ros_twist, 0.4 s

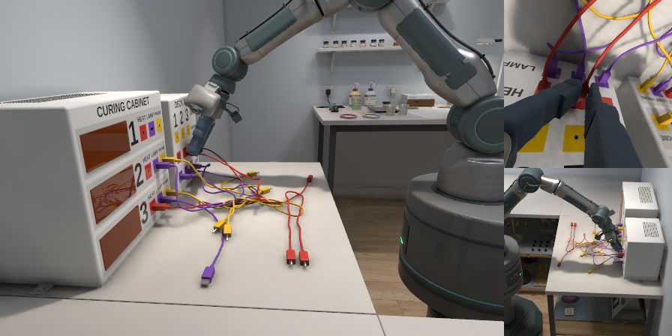R 704 232 107, 33 31 -89, -41 90 17, 11. Base. Camera 164 904 314, 45 -84 -30, -88 -47 -3

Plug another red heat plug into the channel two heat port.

twist: {linear: {x: 0.014, y: 0.004, z: 0.001}, angular: {x: 0.00, y: 0.00, z: 0.00}}
gripper: {position: 0.000}
cmd_vel: {linear: {x: 0.000, y: 0.000}, angular: {z: 0.000}}
